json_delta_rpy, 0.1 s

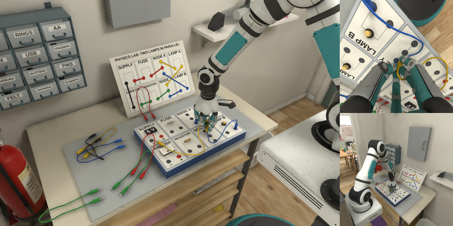R 471 155 96, -1 -5 -100, 17 98 -5, 1, tips 0 -7 146, 24 -6 153, 7 8 148, -5 7 147, -12 -4 149. Base. Camera -129 710 811, 66 -41 -63, -52 -85 1

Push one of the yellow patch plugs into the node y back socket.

{"arm": {"grip": 0.00}}
